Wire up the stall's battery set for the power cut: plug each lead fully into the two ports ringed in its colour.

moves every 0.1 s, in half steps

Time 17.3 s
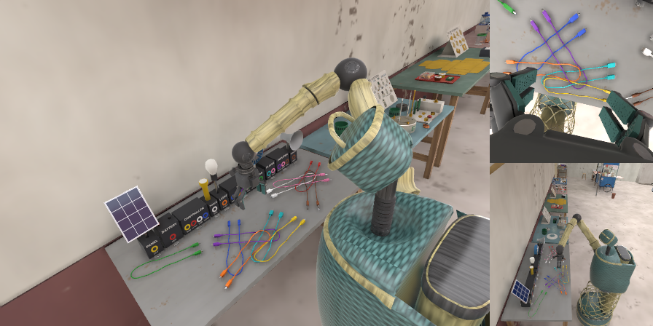C531 R479684480500600500577500564112e585575507

hold
R486518509500506500460
R470540519500514500460
R451566530500528500460e435520503
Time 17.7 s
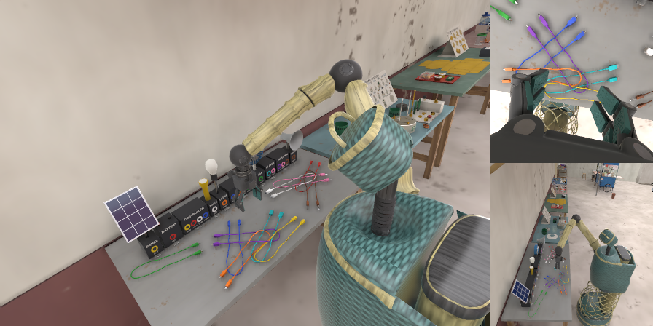C531 R475690483500600500581500558073e580576507

R437586541500542500460e414528505
R428596547500552500460e401532498
R425598547501558501460e397538494
R424592549501556501464e402546493
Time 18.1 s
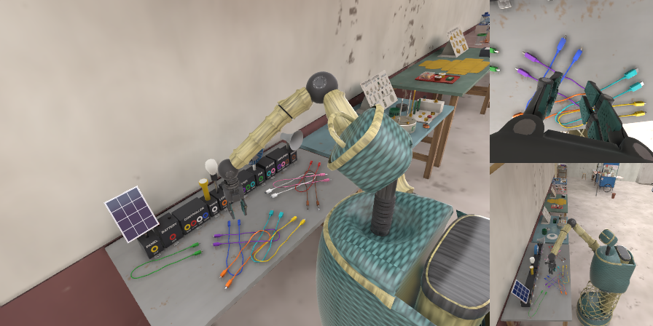C531 R459711493501600499598499522032e559584507

R424582549501548501500e411548496
R441560540501530501500e435542500
R459538527503516503500
R480516511
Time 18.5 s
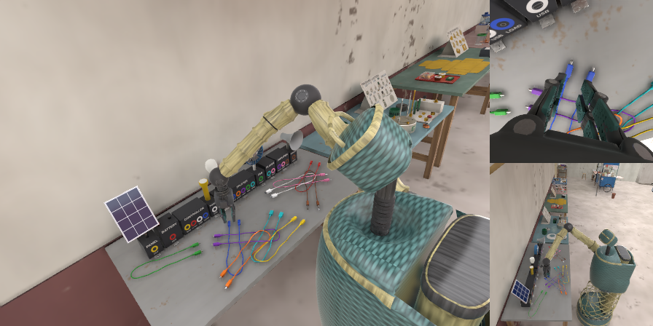C531 R447723501501600500600499502030e544593506

R496504501500502503500
R500500500
hold
R499502499
